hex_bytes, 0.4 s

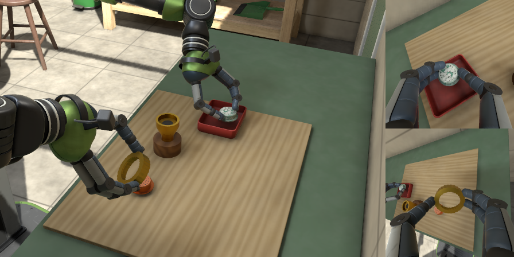R -78 459 528, 64 74 18, -14 35 -93, 49, tips 0 -35 145, 12 30 146, -12 32 147. L 98 568 861, 55 68 -49, -78 21 -59, 27, tips 0 23 144, 12 -16 145, -12 -27 147. Camera 622, 2 59 81, 100 -4 0

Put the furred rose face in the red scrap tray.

800800800800800800B968008008008008008008008008007B081C84C811801814CAC80086E81A8007FE80080074D829
